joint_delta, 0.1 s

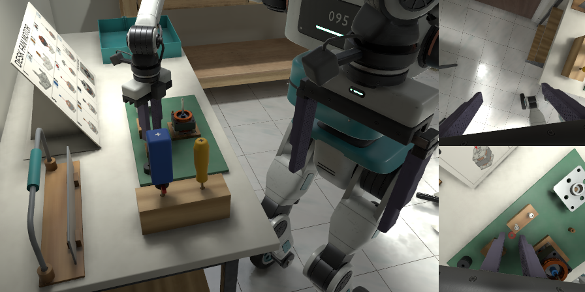R joints 102 60 -117 108 -89 73 -58, 430 -309 36, 0 0 -100, -97 -25 0, 30. L joints 130 39 -116 78 -61 97 -146, 505 270 302, 0 0 -100, 0 -100 0, 128. Torso joints 332. Base. Camera 875 441 652, -54 -59 -61, -75 66 3

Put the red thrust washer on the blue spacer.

R484498497496489484502500 B500500500
